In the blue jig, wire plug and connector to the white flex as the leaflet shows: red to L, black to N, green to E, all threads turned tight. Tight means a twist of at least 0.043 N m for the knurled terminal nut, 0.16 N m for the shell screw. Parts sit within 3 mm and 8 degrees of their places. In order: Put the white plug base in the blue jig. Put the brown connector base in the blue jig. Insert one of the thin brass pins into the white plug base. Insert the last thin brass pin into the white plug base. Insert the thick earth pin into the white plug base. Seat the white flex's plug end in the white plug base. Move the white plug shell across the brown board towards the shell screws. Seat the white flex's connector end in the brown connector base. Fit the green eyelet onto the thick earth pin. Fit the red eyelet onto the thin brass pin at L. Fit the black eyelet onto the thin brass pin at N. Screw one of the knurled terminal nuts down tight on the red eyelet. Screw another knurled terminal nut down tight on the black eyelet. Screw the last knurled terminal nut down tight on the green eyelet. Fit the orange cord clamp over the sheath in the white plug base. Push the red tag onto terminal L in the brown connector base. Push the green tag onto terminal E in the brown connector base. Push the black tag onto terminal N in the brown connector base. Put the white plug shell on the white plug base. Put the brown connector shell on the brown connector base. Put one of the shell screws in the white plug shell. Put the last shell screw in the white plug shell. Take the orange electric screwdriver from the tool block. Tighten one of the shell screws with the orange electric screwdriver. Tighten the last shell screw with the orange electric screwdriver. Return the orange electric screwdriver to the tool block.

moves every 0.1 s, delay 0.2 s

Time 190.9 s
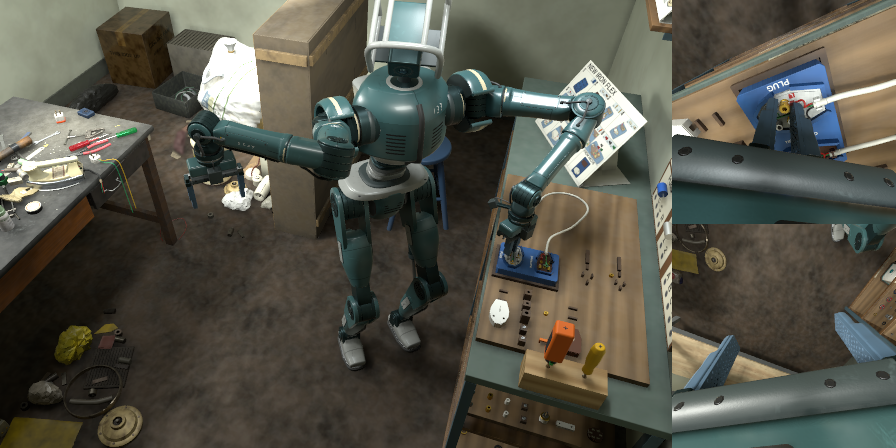C544 R426733507500600500594500535110e499688493 L628799526500600500566499575016e674710574

L500500500499439500500
L500500500500439501500
L500500500500439501500e500502500
L500500500500440501500
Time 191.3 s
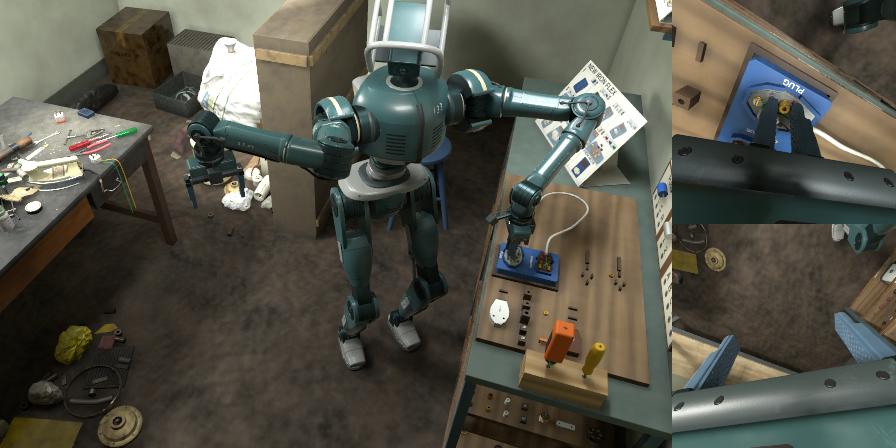C544 R426733507500600500594500535110e499689493 L628799526500600500482500598016e674712575

L500500500499439500500
L500500500500439500500e501503501
L500500500500439501500
L500500500500439501500e500501500
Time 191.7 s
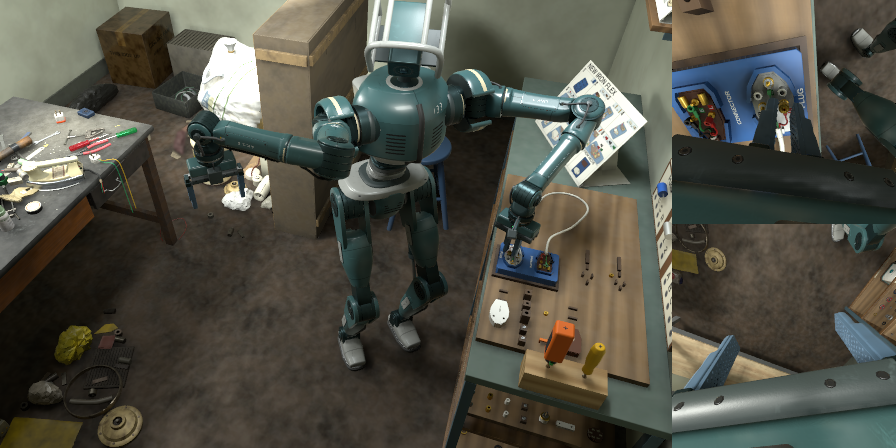C544 R426733507500600500594500535110e499688493 L628799526500600500413500549016e674713575

L500500500500439500500
L500500500499440500500
L500500500499440500500e501503502
L500500500500439501500
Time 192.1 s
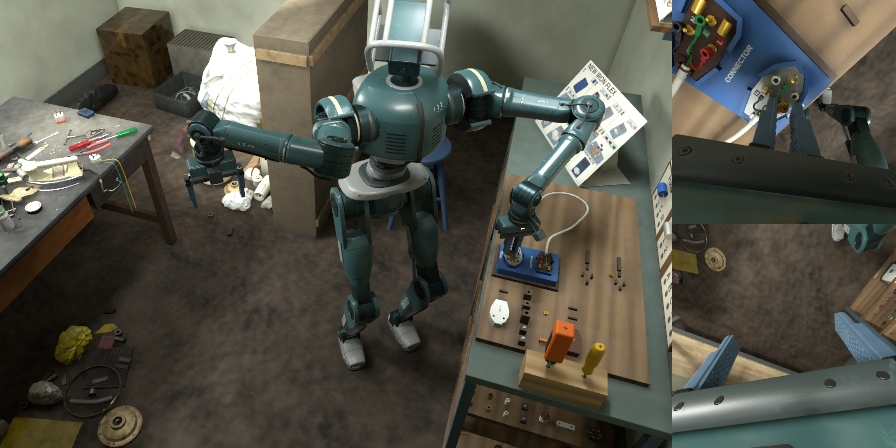C544 R426733507500600500594500535110e499688493 L628799526500600500407501463016e675714576

L500501500500439501500
L500503500500439501500e501503501
L500503500500439501500
L500502500500441500500
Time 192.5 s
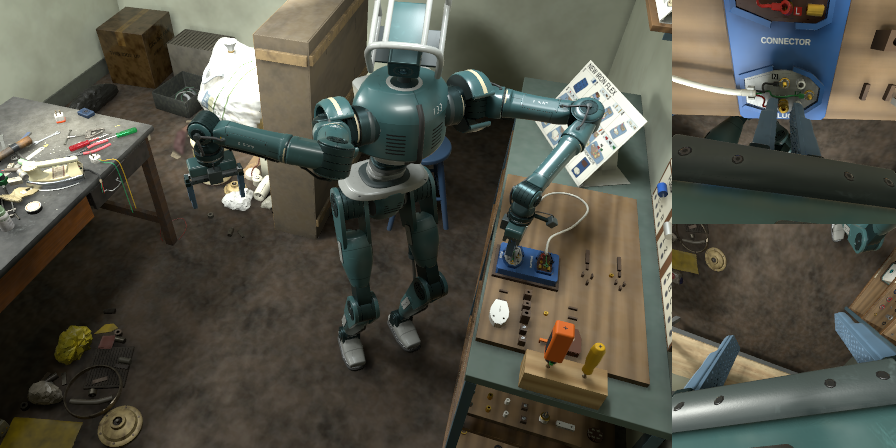C544 R426733507500600500594500535110e499689493 L628800526500600500470500405016e675716576

L500501500500459500500
L500500500500482500492
hold
hold
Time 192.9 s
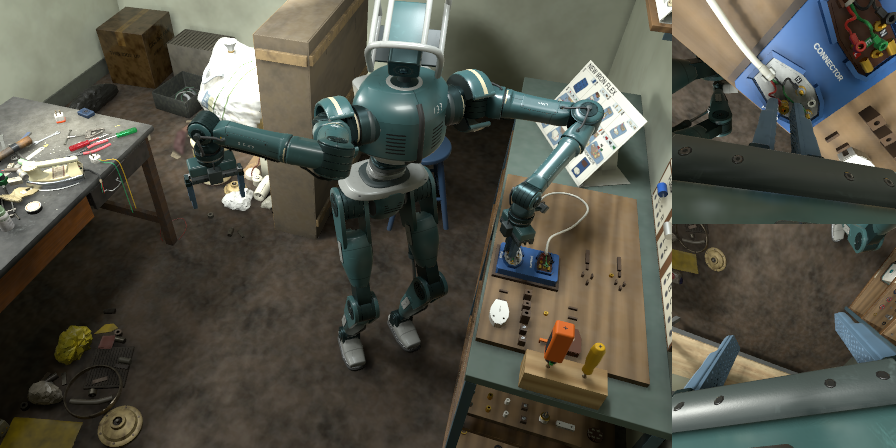C544 R426733507500600500594500535110e499688493 L628800526500600500529500404016e675717576

hold
L500500500500502500500
L500500500500520500500e499495498
L500500500500544500500
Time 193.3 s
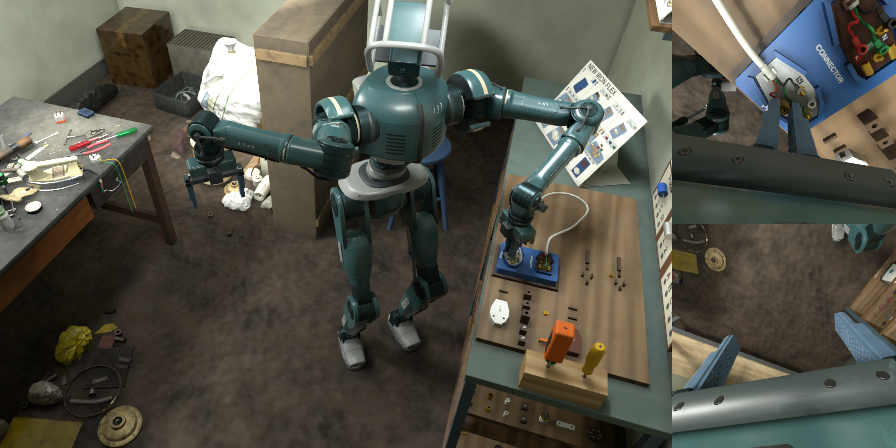C544 R426733507500600500594500535110e499688493 L628800526500600500528500404011e675717576

L500500500500557499500
L500500500500560499500
L500500500500561499500e498495497
L500500500500561499500
